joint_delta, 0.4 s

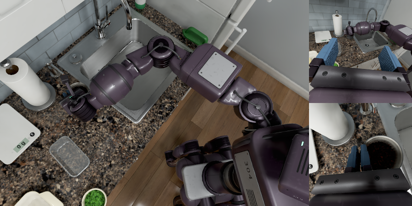R joints 79 64 -75 82 39 -82 -80, 771 -430 1007, 45 -62 -64, -81 -58 -1, 6. L joints 60 44 -2 129 -91 59 7, 507 86 1339, 28 -96 -7, -96 -28 1, 94. Torso joints 217. Camera 574 -70 1802, -18 -34 -92, -98 15 14

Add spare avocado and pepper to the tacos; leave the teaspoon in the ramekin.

R538475511507515443492494 L499500499500499500500500
